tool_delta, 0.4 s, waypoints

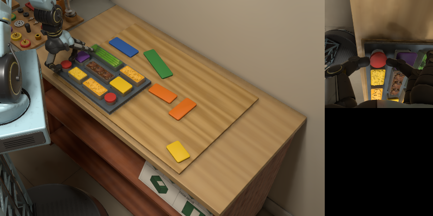R -401 1179 1283, 7 100 6, 68 -9 73, 40, tips 0 -35 158, 30 124 157, 0 29 161, -30 125 157. Base. Camera 1243, 1 75 66, 100 -2 0

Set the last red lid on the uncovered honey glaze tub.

R500501491501500500504t500497500i500500500m500503500r500500500 B500500500
